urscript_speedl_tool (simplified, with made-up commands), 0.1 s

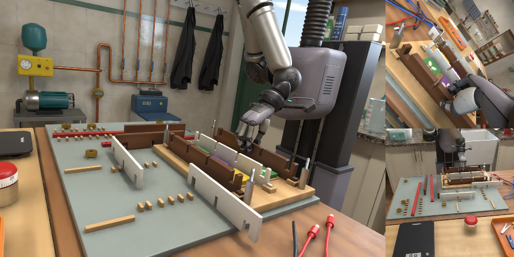R 172 195 625, -3 100 1, -83 -2 -56, 10, tips 13 30 104, 18 50 105, 4 55 105, -10 49 102. Base. Camera 261, 3 25 97, 99 -12 0

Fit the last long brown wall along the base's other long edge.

speedl(in_tool([-0.002, 0.006, 0.010, 0.00, 0.00, 0.00]), a=5)
rq_move(255)
set_thumb([0.000, 0.000, 0.000])
set_index([0.000, 0.000, 0.000])
set_middle([0.000, 0.000, 0.000])
set_ring([0.000, 0.000, 0.000])
set_base([0.000, 0.000, 0.00])
